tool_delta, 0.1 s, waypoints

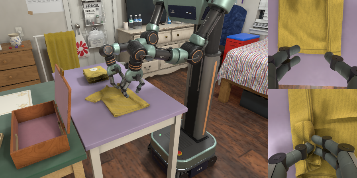R -99 527 1053, 31 93 -17, -86 20 -47, 0, tips 0 -5 141, 12 6 145, -12 7 145. L -23 455 844, -12 97 22, 88 0 48, 45, tips 0 32 146, 12 -31 147, -12 -31 147. Base. Camera 563, -1 46 89, 100 3 0

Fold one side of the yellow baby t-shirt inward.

R501505499496505499501t500517490i500485493m500483492 L500500500500500500499t500500500m500500500 B501500500
